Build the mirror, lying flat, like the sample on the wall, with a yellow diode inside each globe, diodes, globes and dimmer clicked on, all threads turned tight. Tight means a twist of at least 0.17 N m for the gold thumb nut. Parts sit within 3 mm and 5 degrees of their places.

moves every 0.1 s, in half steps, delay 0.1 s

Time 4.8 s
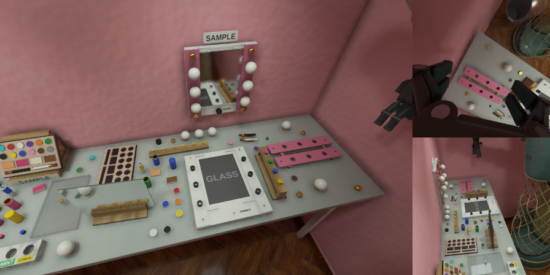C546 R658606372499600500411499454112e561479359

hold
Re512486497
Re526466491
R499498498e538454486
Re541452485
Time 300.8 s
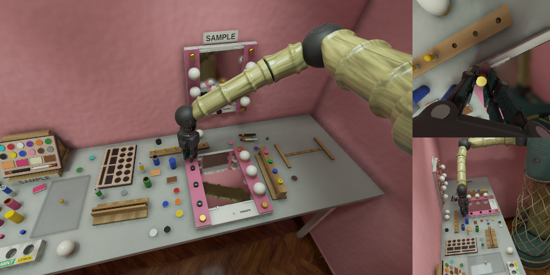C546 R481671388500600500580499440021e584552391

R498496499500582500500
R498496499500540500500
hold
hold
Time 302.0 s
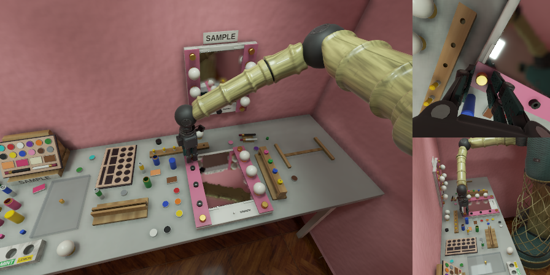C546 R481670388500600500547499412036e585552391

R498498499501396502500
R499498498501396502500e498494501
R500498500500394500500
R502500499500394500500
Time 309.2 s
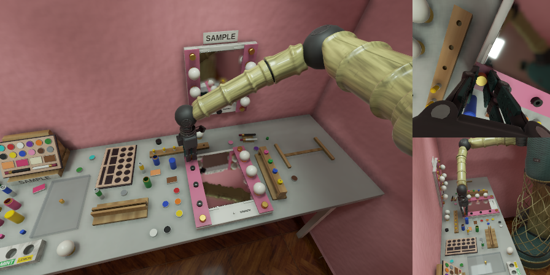C546 R481671388500600500535500406026e585552391

hold
hold
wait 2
R498474501
R495448504500498500488
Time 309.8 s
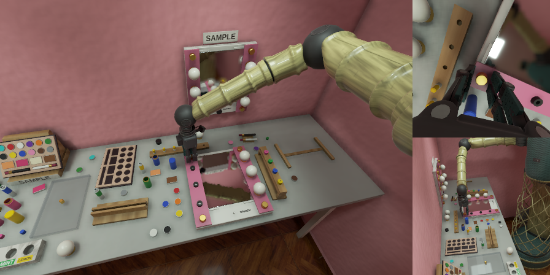C546 R481670388500600500535499406036e585552391

R484434511500492500500
R468438521500484500500
R447456539500466500500
R431478552500450500500e442500501
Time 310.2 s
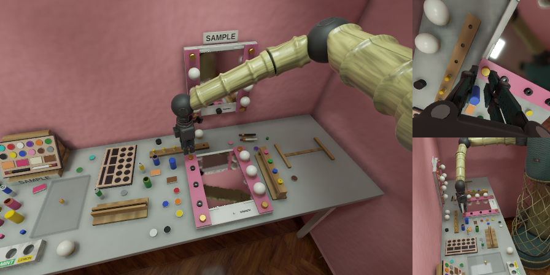C546 R478658391500600500541500409024e585547391

R430496554500446500500
R435506551500450500500
R454518535502466499500
R472528520502482501500
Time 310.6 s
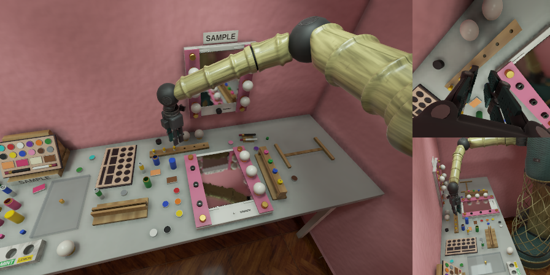C546 R463656402501600499571499430024e572548391

R488530508
R495524504
R498520501
R498514501
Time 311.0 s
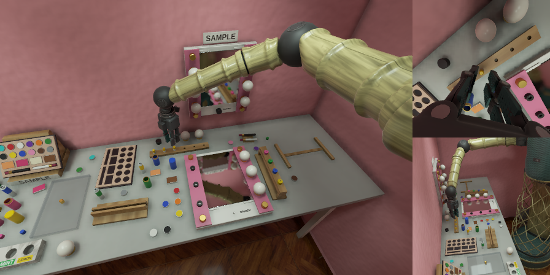C546 R459662405500600500577499436024e566551391

R499506498500498500500
R499502498
hold
hold
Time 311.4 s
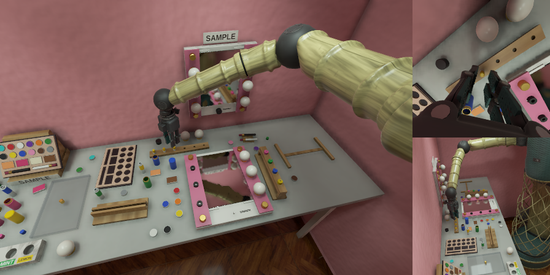C546 R459664405500600500577499437024e565552390

hold
R501516498
R503534495
R503540495
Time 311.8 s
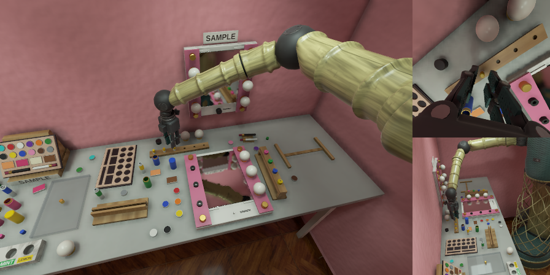C546 R459667405500600500577499437024e565552390

R501532498
R501526498
R501522498
R499512498
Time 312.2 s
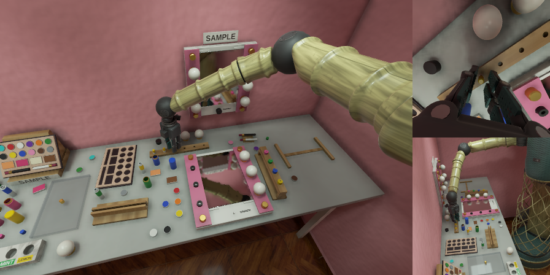C546 R460674405500600499577499437024e563556390

hold
hold
R499500498500500500482
hold
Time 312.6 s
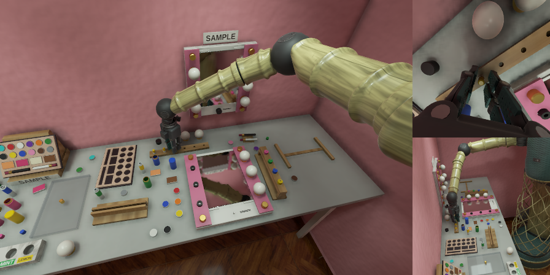C546 R459675405500600500577499437024e562557389

hold
hold
hold
hold
R500472500e513492503
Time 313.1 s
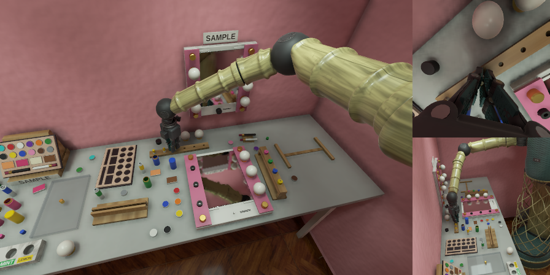C546 R459675405500600499577499437006e562557389

R499440498e524474506
R503414495e527462507
R508410490e533458508
R524422466500492500500e545462506
